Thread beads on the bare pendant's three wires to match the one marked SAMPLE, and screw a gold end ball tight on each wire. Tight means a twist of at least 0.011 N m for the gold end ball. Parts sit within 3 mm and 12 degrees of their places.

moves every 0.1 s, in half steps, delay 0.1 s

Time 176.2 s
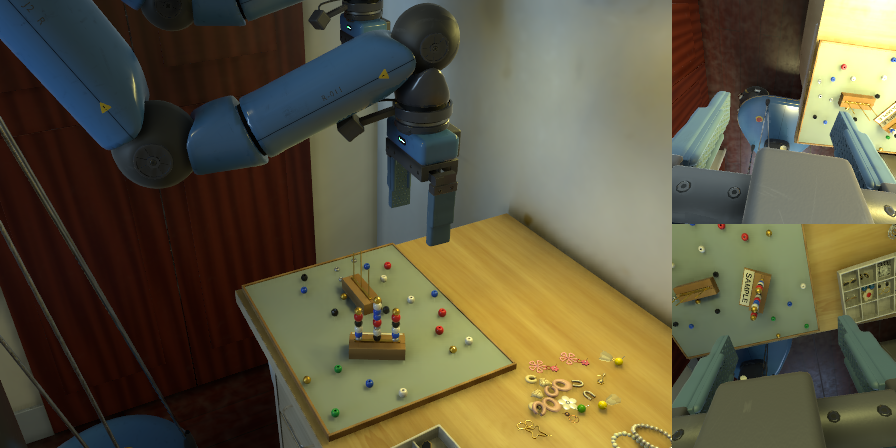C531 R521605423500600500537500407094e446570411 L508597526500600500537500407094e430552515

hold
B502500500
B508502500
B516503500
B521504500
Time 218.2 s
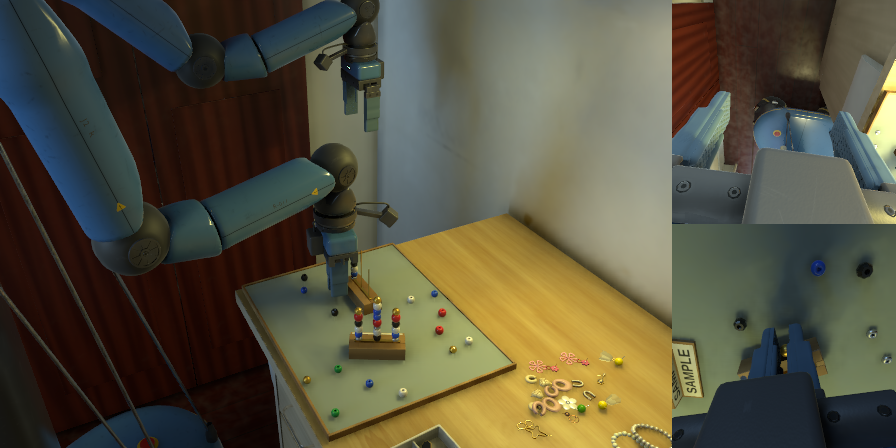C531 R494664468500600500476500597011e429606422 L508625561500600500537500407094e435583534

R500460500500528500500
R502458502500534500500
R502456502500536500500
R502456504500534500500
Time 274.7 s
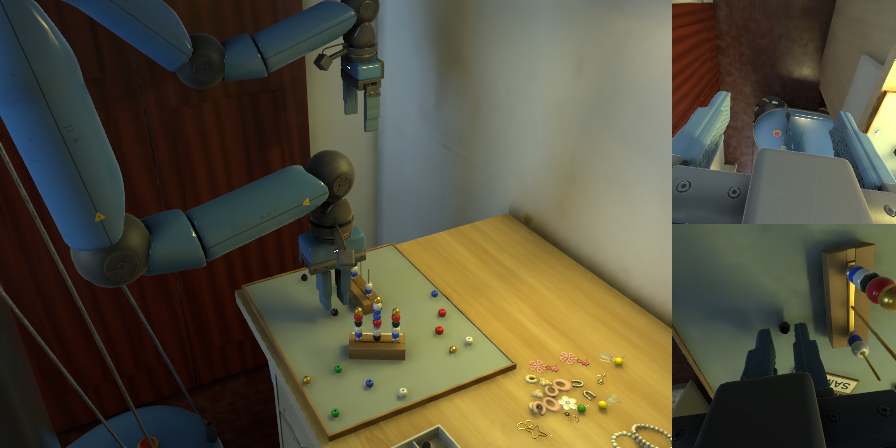C531 R493663457500600500591500541020e424608417 L508625561500600500537500407094e435583534

R500526500
R500526500
R500518500
R500510500
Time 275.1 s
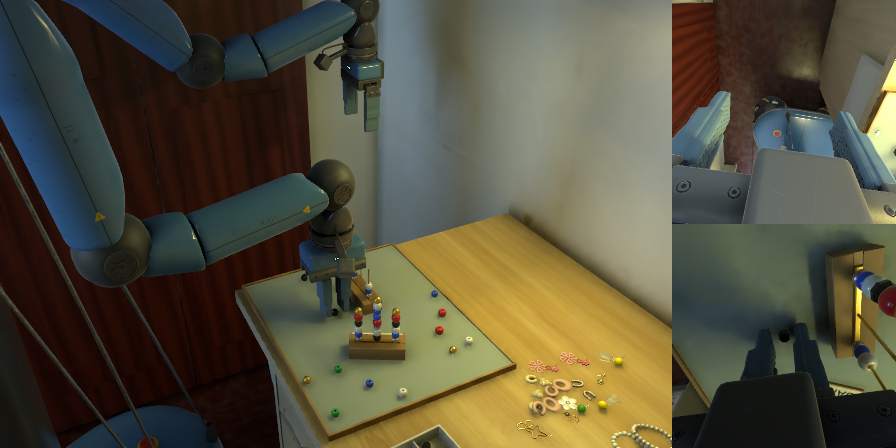C531 R493668457500600500591500541020e424608417 L508625561500600500537500407094e435583534

R500506500
hold
R500500500
R500500500500500500488
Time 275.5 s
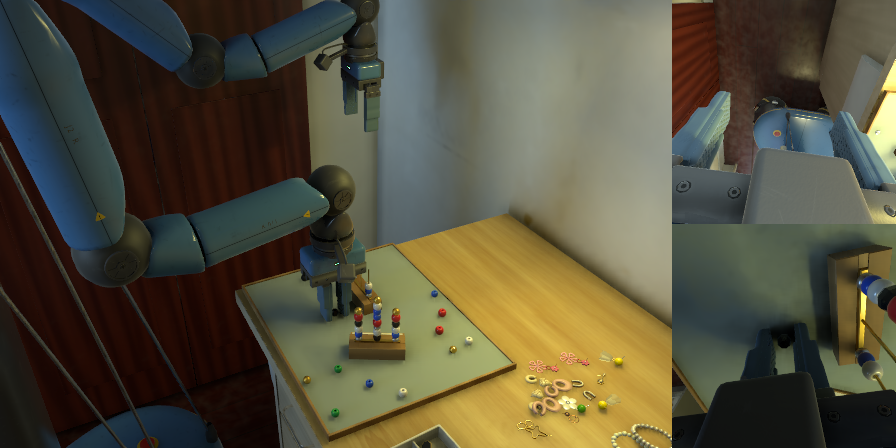C531 R493669457500600500591500541020e424607417 L508625561500600500537500407094e435583534

hold
hold
hold
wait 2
R500496500
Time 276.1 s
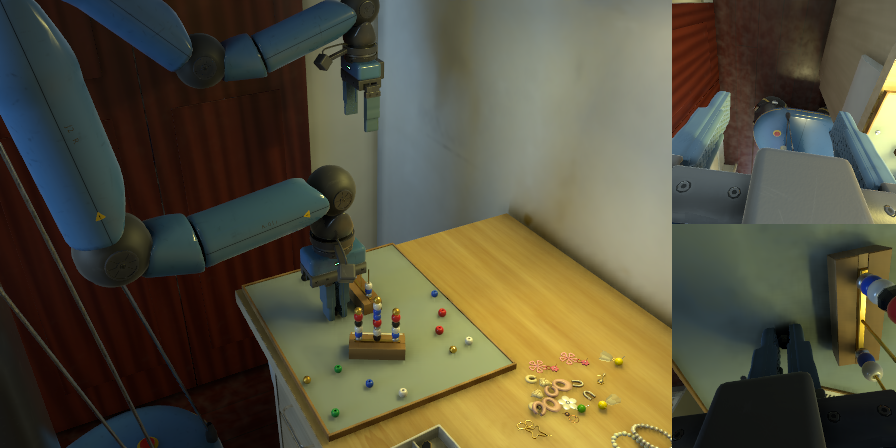C531 R493669457500600500591500541011e424607417 L508625561500600500537500407094e435583534

R500484500
R502468500
R510444502
R522424507
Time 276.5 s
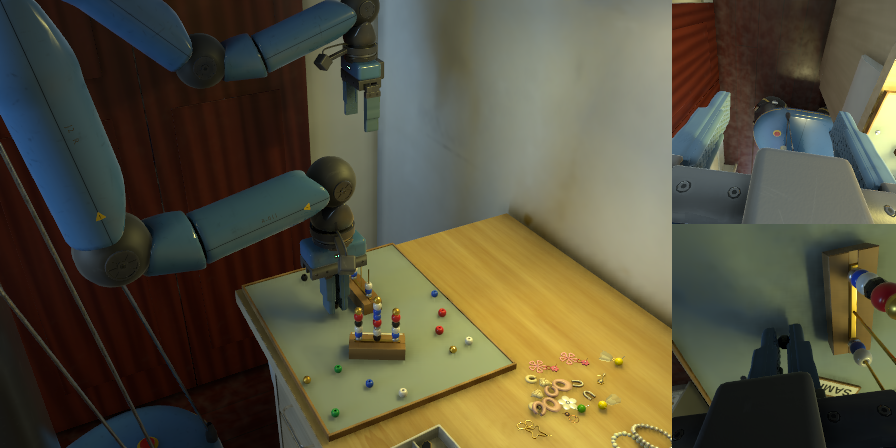C531 R494664457500600500591500541011e424607417 L508625561500600500537500407094e435583534

R536420511
R544430514
R544448514
R538466509
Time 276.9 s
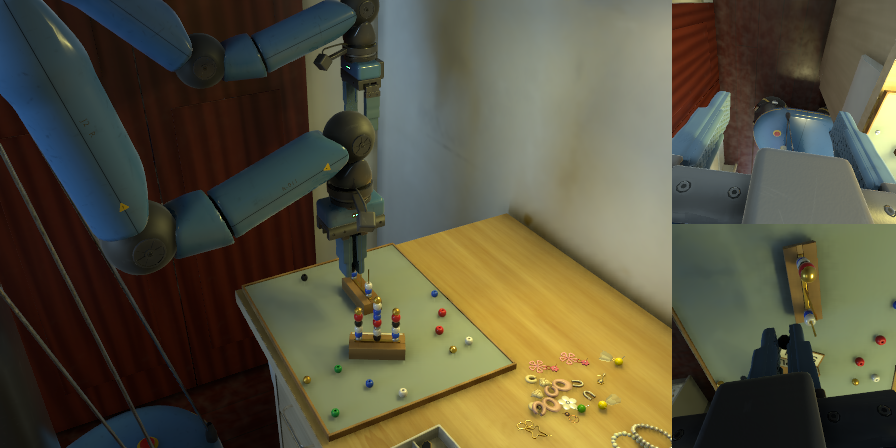C531 R502647460500600500591500541011e432606421 L508625561500600500537500407094e435583534

R528482507
R518494505
R508502502
hold
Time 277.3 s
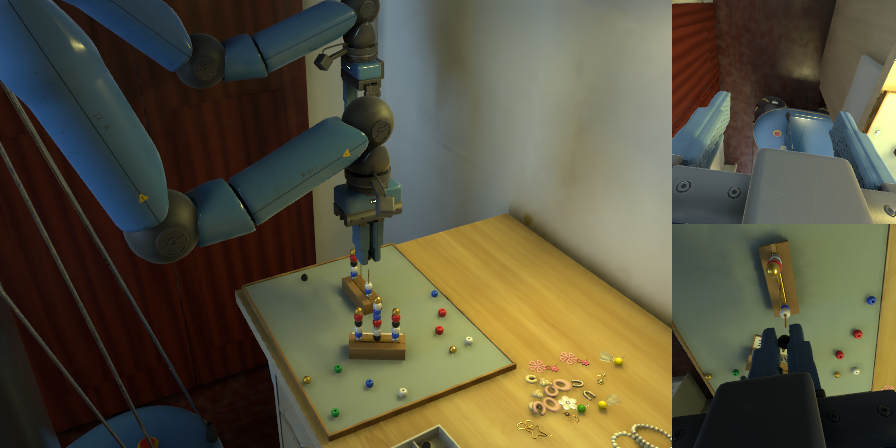C531 R507644461500600500591500541011e439604424 L508625561500600500537500407094e435583534

hold
hold
R500514500
R500526500
R500522500
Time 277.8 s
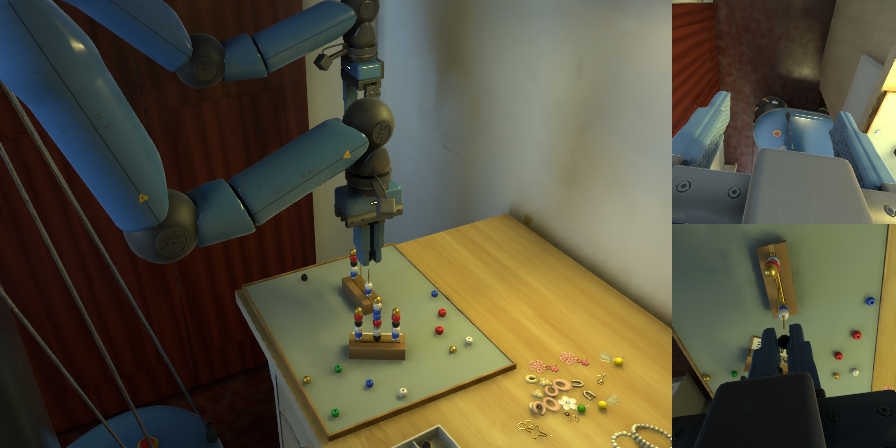C531 R507646462500600500591500541011e439604424 L508625561500600500537500407094e435583534

R500514500
R498516500
R498520500
R500524500
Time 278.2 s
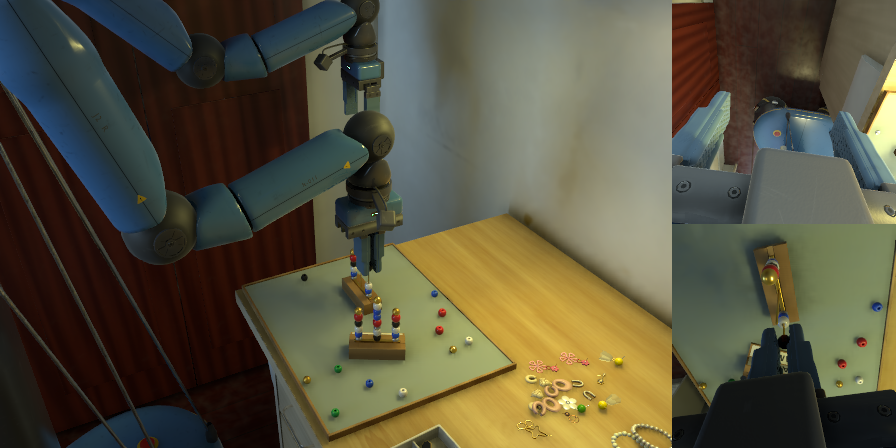C531 R507650462500600500591500541011e438604424 L508625561500600500537500407094e435583534

R500526500
R500518500
R500510500500500500514
R500502500500500500509
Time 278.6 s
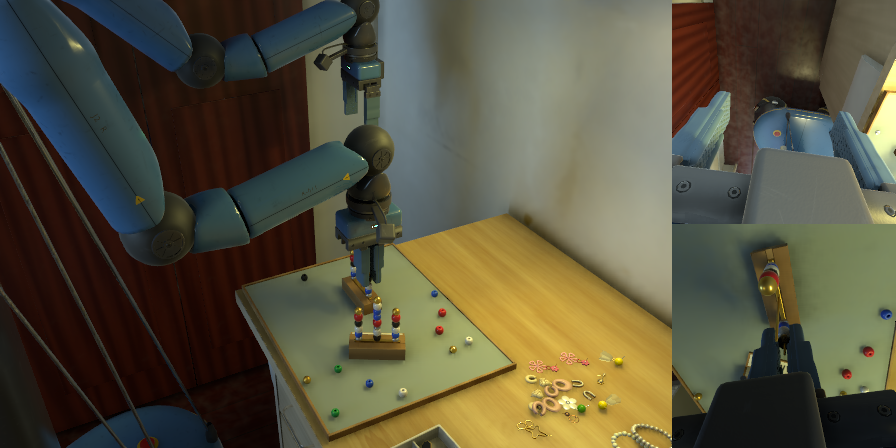C531 R507655462500600500591500541011e438604424 L508625561500600500537500407094e435583534

hold
hold
hold
hold
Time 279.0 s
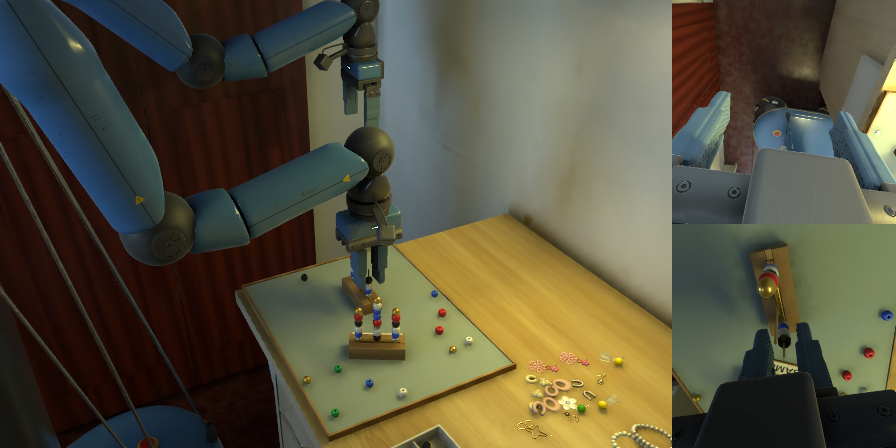C531 R508656462500600500591500541025e438604424 L508625561500600500537500407094e435583534

hold
hold
R498486500
R500470498
R506452498
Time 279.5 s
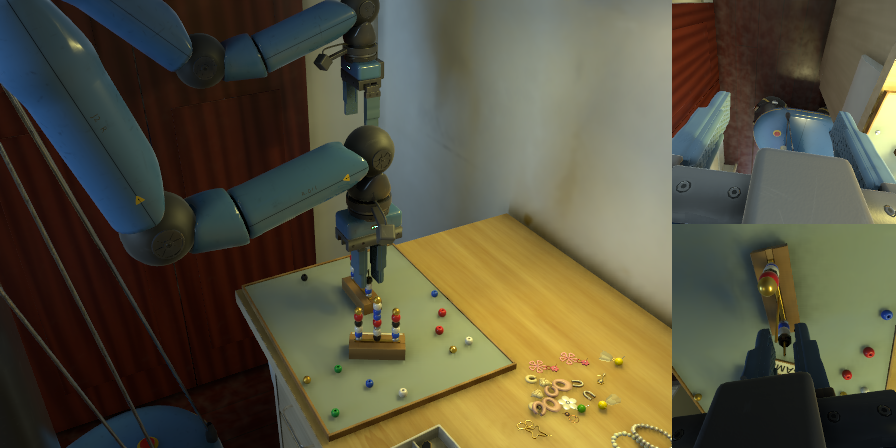C531 R507655462500600500591500541020e438604424 L508625561500600500537500407094e435583534

R514446497
R536468491
R558500488
R573528485500500500500
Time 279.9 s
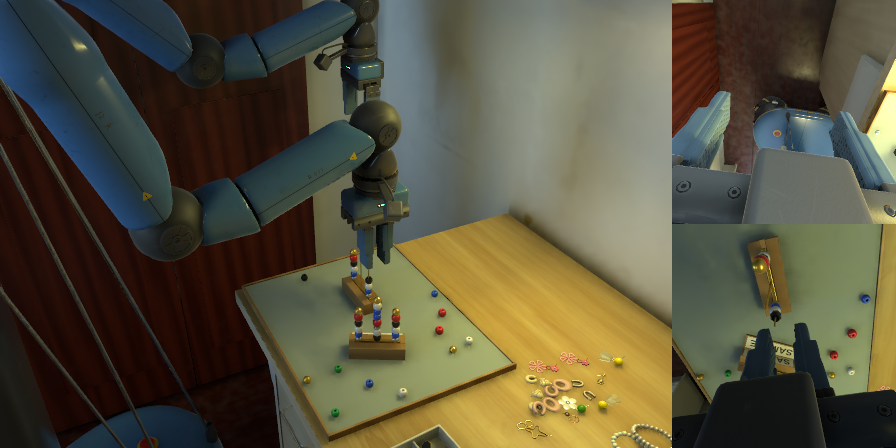C531 R513646460500600500591500541020e445602426 L508625561500600500537500407094e435583534

R579544483
R575554483
R569556484
R554546488
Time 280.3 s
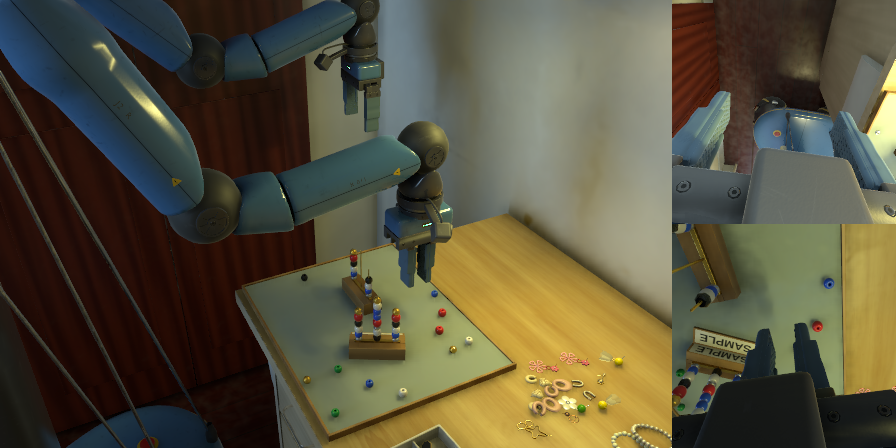C531 R528654457499600500591501541020e454598427 L508625561500600500537500407094e435583534

R538532491
R520518495
R508508498
hold
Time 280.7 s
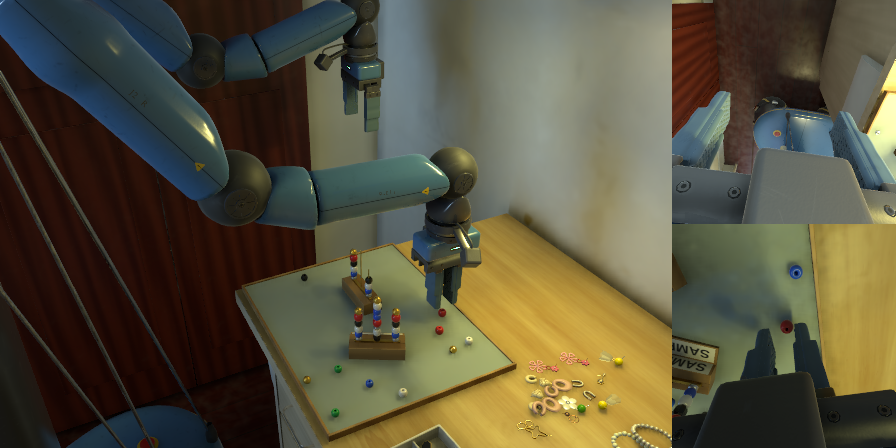C531 R537662455499600500591501541020e463593428 L508625561500600500537500407094e435583534

R500500500
hold
hold
R500514502
R500526502
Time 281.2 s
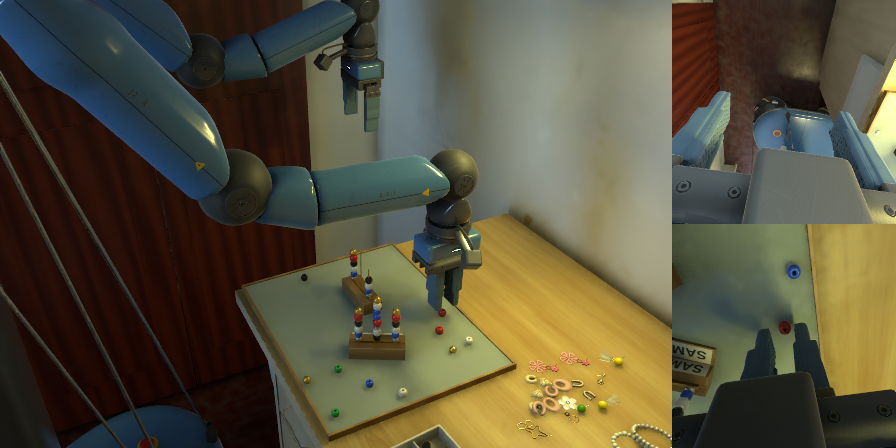C531 R537663455500600500591500541020e463593429 L508625561500600500537500407094e435583534

R500524500
R500518500
R500512500
R500506500
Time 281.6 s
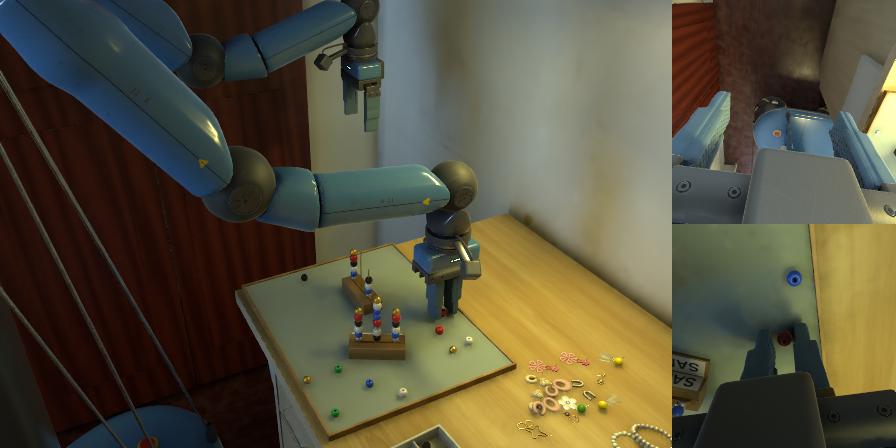C531 R538668455500600500591500541020e464592429 L508625561500600500537500407094e435583534

hold
hold
R500500500500500500489
hold
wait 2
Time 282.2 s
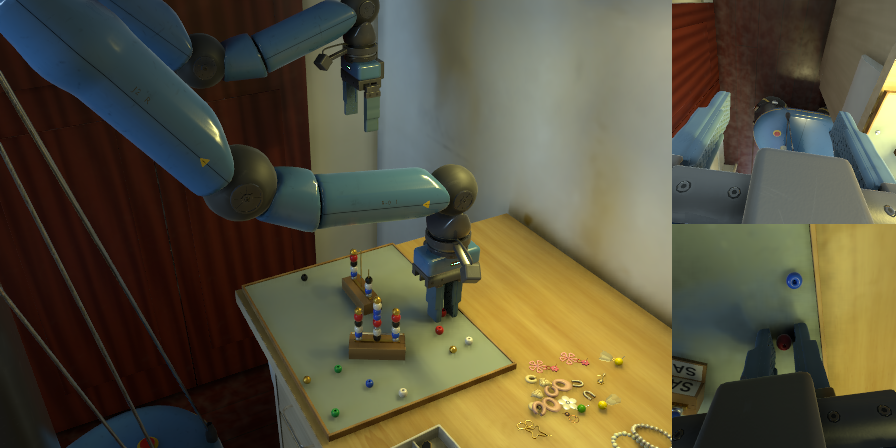C531 R538669455500600500591500541020e464592429 L508625561500600500537500407094e435583534

hold
hold
R498496500
R494482500500500500497
R486464503500500500497
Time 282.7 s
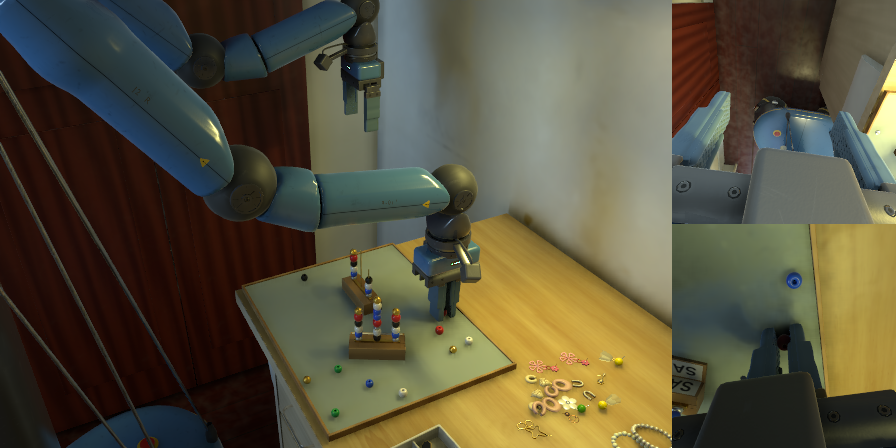C531 R538669455500600500591500541012e464592429 L508625561500600500537500407094e435583534

R458446508500500500497
R431434514500500500497
R415434517500500500505
R411440519
